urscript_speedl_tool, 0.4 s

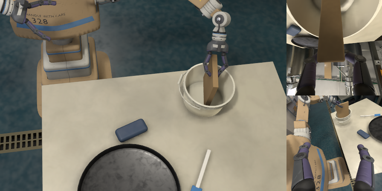R -324 1066 894, 83 55 10, -9 31 -95, 126, tips 0 -74 146, 0 74 147. L 363 1284 802, -6 67 -74, 100 1 -7, 17, tips 0 17 145, 0 -17 146. Camera 1529, 3 88 47, 100 -4 0

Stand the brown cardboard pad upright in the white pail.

speedl(in_tool([0.000, 0.000, 0.000, 0.00, 0.00, 0.00]), a=5) # right
rq_move(0) # right
set_thumb([0.000, 0.000, 0.000]) # right
set_index([0.000, 0.000, 0.000]) # right
speedl(in_tool([0.089, 0.002, 0.078, 0.02, 0.00, 0.01]), a=5) # left
rq_move(251) # left
set_thumb([0.000, 0.000, 0.000]) # left
set_index([0.000, 0.000, 0.000]) # left
